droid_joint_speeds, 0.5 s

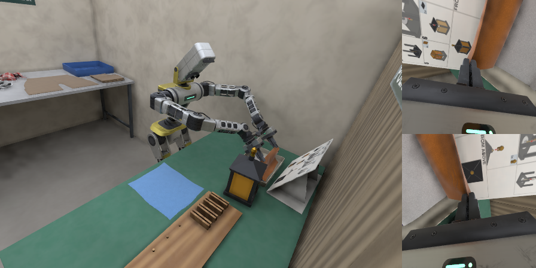R joints 88 4 -100 62 -137 58 -14, 678 12 947, 78 2 -62, 62 1 78, 2. L joints 97 37 -113 82 -133 44 -17, 676 217 948, 78 1 -62, -62 -1 -78, 3. Torso joints 383. Base. Camera 915 -967 1596, -50 71 -50, 77 63 13

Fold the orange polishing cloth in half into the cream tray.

[-0.05, 0.07, -0.01, 0.21, 0.06, 0.11, 0.05, 0.97, -0.04, 0.08, -0.02, 0.18, 0.04, 0.08, 0.02, 0.95, 0.000, 0.000, 0.000, 0.000]
